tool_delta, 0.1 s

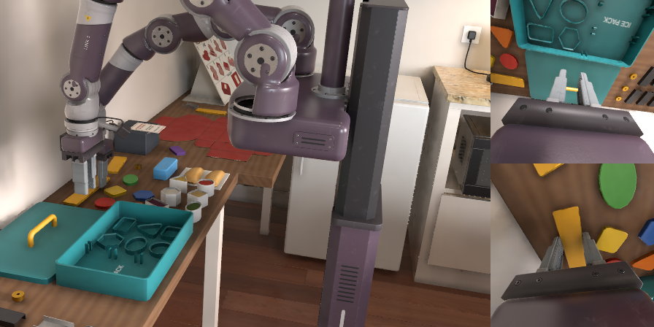R -378 650 1455, 0 100 0, 97 0 -26, 39. L -316 521 1139, 0 100 0, -21 0 -98, 24. Base. Camera 669, 2 37 93, 100 -6 0

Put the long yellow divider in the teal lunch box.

R500499474503499500490 L502486492501501510500
